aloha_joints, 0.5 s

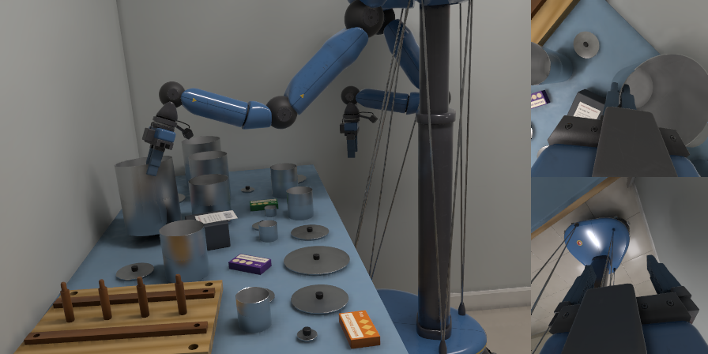R joints -3 -40 141 0 -101 0, 194 -209 97, 0 0 -100, 5 -100 0, 94. L joints 29 41 70 -9 -89 20, 645 564 228, 26 33 -91, 77 -64 -1, 8. Torso joints 733. Base. Camera -125 1804 574, 31 -91 -27, -95 -30 -8
[0.498, 0.719, 1.228, -0.163, -1.545, 0.346, 0.09, -0.054, -0.699, 2.461, 0.001, -1.763, 0.000, 1.00, 0.733, 0.000, 0.000, 0.000]

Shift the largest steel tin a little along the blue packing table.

[0.502, 0.698, 1.223, -0.150, -1.512, 0.353, 0.00, -0.051, -0.701, 2.462, 0.001, -1.761, -0.003, 1.00, 0.734, 0.000, 0.000, 0.000]
